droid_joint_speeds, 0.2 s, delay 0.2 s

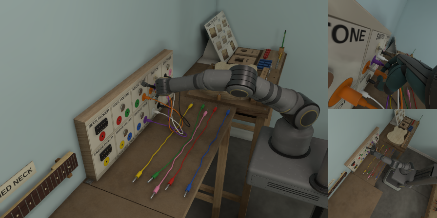R joints -40 54 -48 77 -27 47 127, 638 -63 155, 47 -24 -85, -3 -97 26, 3, tips 15 27 90, 16 47 91, 5 38 53. Torso joints 588. Base. Camera 114 960 797, 37 -76 -53, -90 -43 -2

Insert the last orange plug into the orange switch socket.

[0.07, 0.04, 0.04, -0.14, 0.03, 0.06, -0.05, 1.00, 0.005, 0.024, -0.022, 0.007, -0.023, -0.027, 0.000, 0.000, 0.000, 0.000, 0.000, 0.000, 0.00]
